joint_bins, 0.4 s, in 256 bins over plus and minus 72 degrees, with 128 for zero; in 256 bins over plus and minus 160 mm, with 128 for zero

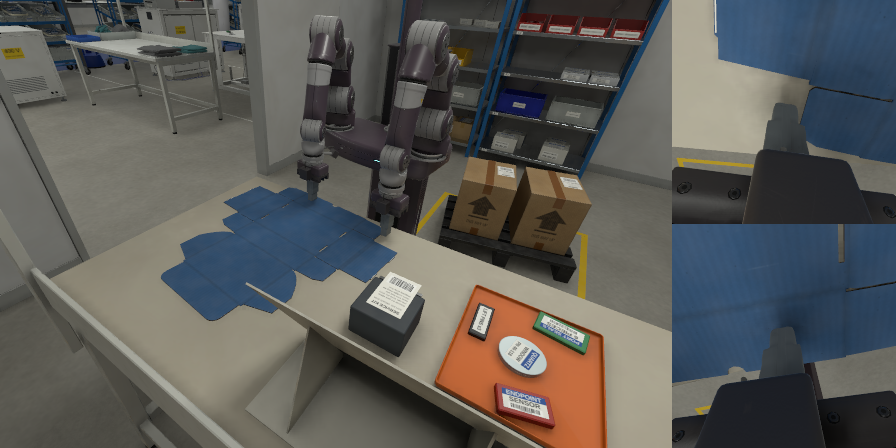R joints -25 16 38 106 0 20 25, 349 -55 32, 0 0 -100, 1 -100 0, 0. L joints 7 18 31 117 -7 14 0, 350 234 30, 0 3 -100, 0 -100 -3, 0. Torso joints 674. Base. Camera 1081 607 592, -66 -50 -56, -63 78 4

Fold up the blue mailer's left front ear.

128 133 130 125 128 124 128 0 128 133 131 125 125 124 131 0 128 128 128 128
